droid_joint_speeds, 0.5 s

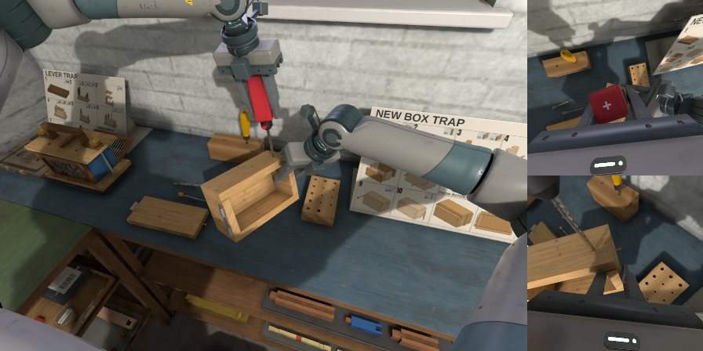R joints 85 38 -89 108 83 -59 36, 631 -50 119, 21 47 -86, 60 -75 -27, 31. L joints 117 19 -104 90 -72 73 -116, 662 10 300, 21 -16 -97, -9 -99 14, 49. Torso joints 711. Base. Camera 131 -166 636, 67 24 -70, 30 -95 -4

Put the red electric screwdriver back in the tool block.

[0.09, -0.09, -0.01, 0.04, 0.07, -0.17, 0.19, 1.00, -0.08, 0.19, 0.04, 0.03, 0.06, -0.19, 0.00, 0.54, 0.001, -0.001, -0.001, -0.002]
